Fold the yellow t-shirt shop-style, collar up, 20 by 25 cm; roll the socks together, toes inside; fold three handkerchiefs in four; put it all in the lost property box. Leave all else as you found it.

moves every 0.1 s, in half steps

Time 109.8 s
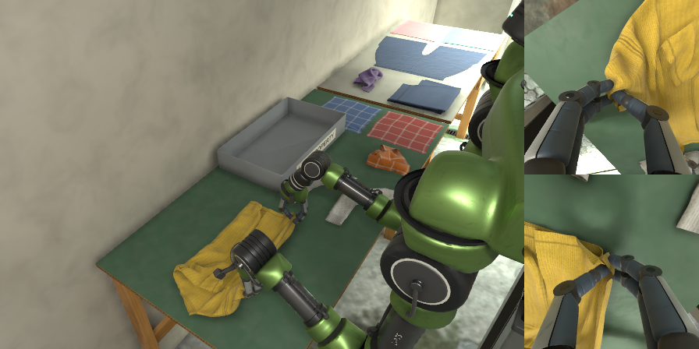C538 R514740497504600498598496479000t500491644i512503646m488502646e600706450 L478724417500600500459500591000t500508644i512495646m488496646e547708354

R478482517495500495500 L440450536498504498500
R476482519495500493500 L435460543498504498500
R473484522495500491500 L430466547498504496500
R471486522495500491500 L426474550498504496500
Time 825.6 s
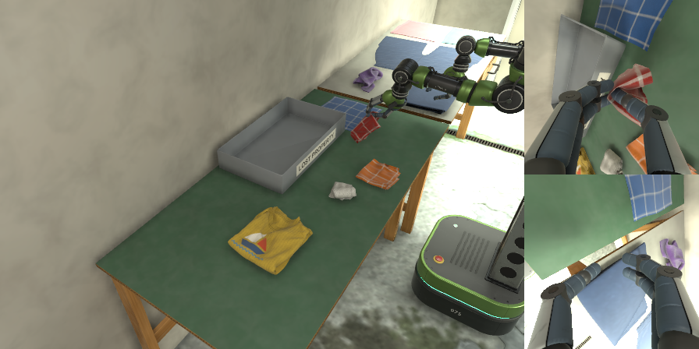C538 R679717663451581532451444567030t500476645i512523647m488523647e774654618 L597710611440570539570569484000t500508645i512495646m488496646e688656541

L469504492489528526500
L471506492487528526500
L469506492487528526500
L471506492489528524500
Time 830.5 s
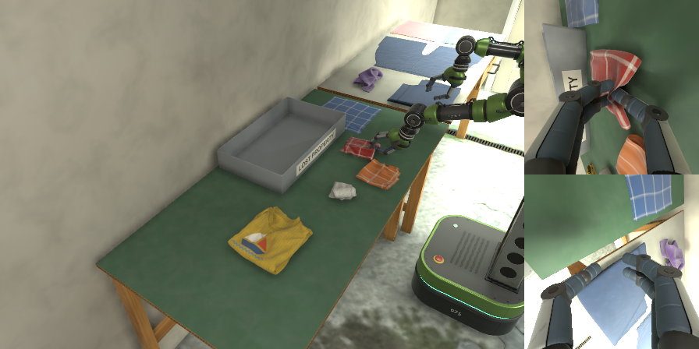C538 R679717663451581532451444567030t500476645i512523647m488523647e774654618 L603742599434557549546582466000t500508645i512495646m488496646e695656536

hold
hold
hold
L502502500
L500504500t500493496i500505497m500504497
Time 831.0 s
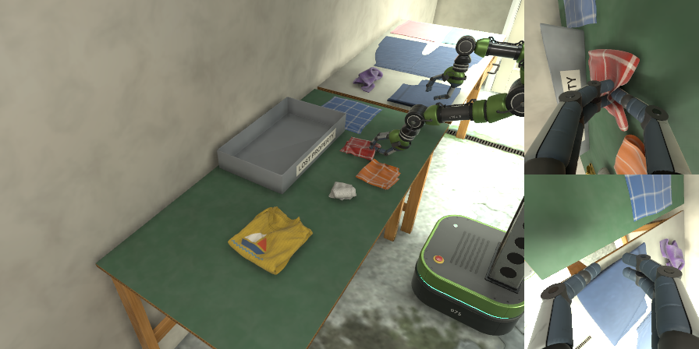C538 R679717663451581532451444567030t500476645i512523647m488523647e774654618 L604743599434557549546582466000t500508645i512495646m488496646e695656536

L500502500t500504499i500494499m500493499
L498496500t500513501i500486500m500485500
L498494502t500515502i500484501m500484501
L496492502t500511501i500488501
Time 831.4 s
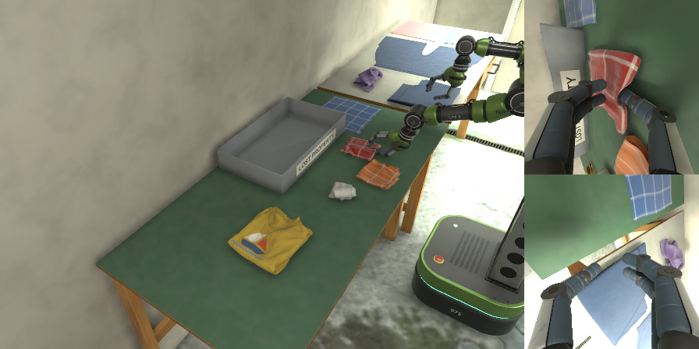C538 R679717663451581532451444567030t500476645i512523647m488523647e774654618 L603743600434557549546582466016t500517645i512485646m488485646e695656536

L496492502i500495501m500494501
L496490502t500501500i500499500m500498500
L498490502
L498492502
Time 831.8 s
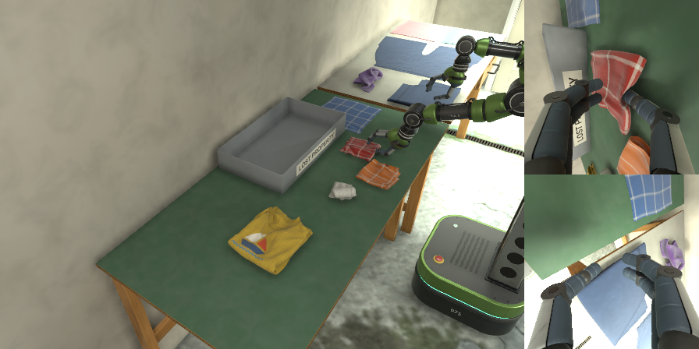C538 R679717663451581532451444567030t500476645i512523647m488523647e774654618 L602742600434557549546582466026t500522645i512479647m488479646e695656536

hold
hold
L507498495
L515498490
L522498485
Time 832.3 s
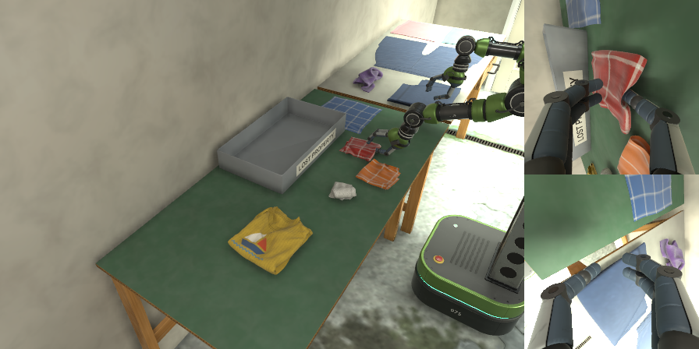C538 R679717663451581532451444567030t500476645i512523647m488523647e774654618 L603741600434557549546582466026t500522645i512480647m488479646e695656536

L524496483
L528494480
L528492480
L526482483
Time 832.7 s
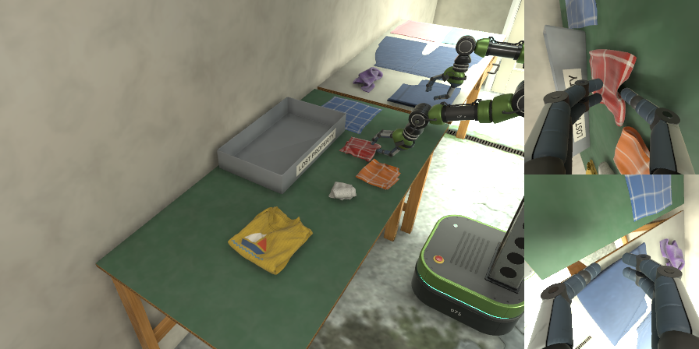C538 R679717663451581532451444567030t500476645i512523647m488523647e774654618 L607741597434557549546582466026t500522645i512480647m488479646e699655533

L525474489
L517462506503492492500
L511456523508484481500
L505452536511478472500
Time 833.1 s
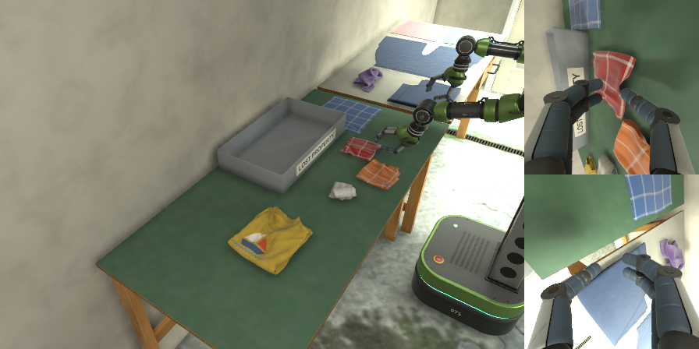C538 R679717663451581532451444567030t500476645i512523647m488523647e774654618 L610736597435559547550580469026t500522645i512480647m488479646e702655531

L503454540512476468500
L503456540512476466500
L503460540512474466500
L501462538512474466500
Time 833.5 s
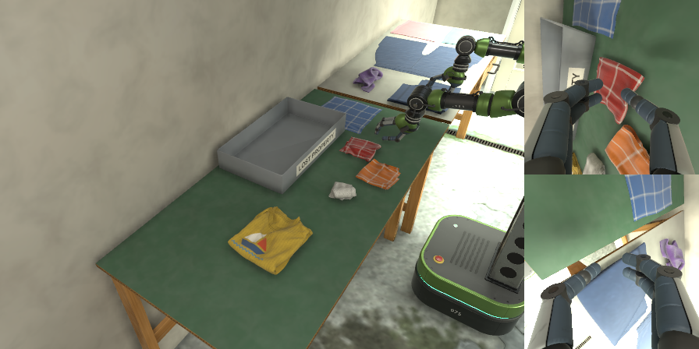C538 R679717663451581532451444567030t500476645i512523647m488523647e774654618 L610729603440568542568571482026t500522645i512480647m488479646e698655533

L501466536514474468500
L498468534514472470500
L498472533515470472500
L498474533513468474500
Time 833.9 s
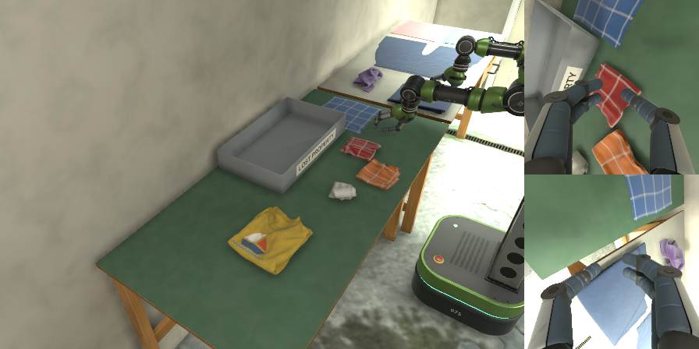C538 R679717663451581532451444567030t500476645i512523647m488523647e774654618 L610724609446575539581559499026t500522645i512480647m488479646e694656537

L498478531513468476500
L498478531513468476500
L498478531513468476500
L498480529513468476500
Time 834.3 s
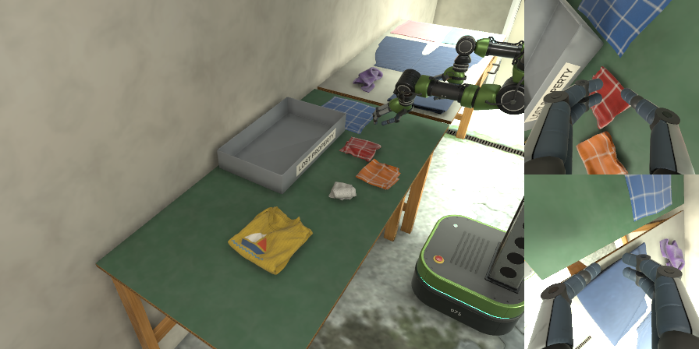C538 R679717663451581532451444567030t500476645i512523647m488523647e774654618 L610721614450580534587547518026t500522645i512480647m488479646e690656540

L496482529513468476500
L495484527513466476500
L495486527513466476500
L495488525513466476500
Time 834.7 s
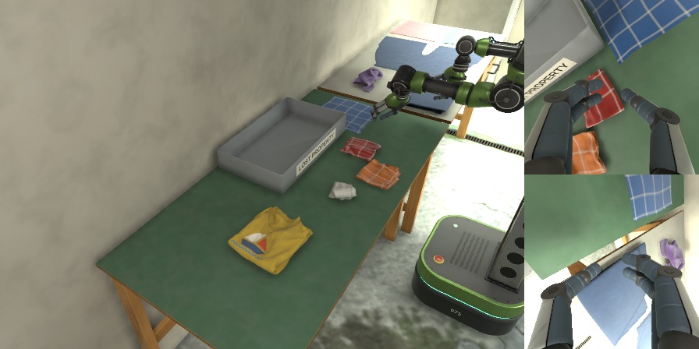C538 R679717663451581532451444567030t500476645i512523647m488523647e774654618 L609718619455584531587533537026t500522645i512480647m488479646e686656542

L495492523513468478500
L496494515510478485500
L497496508
hold
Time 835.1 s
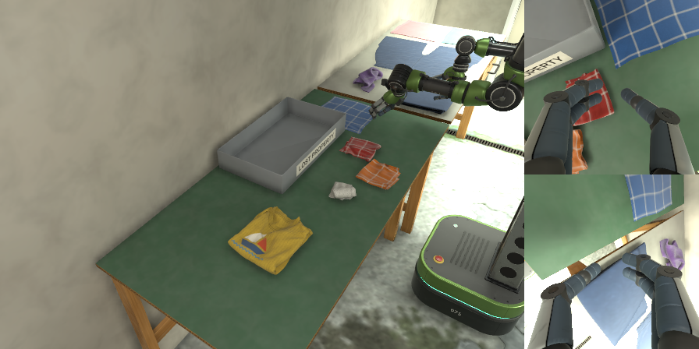C538 R679717663451581532451444567030t500476645i512523647m488523647e774654618 L608717622459586530583522551026t500522645i512480647m488479646e684655544

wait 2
R500500500
R500510500e498512500 L502510498e500510500
R500526500e498528500 L502526498e500528500
R502542500e498544500 L502542498e500544500
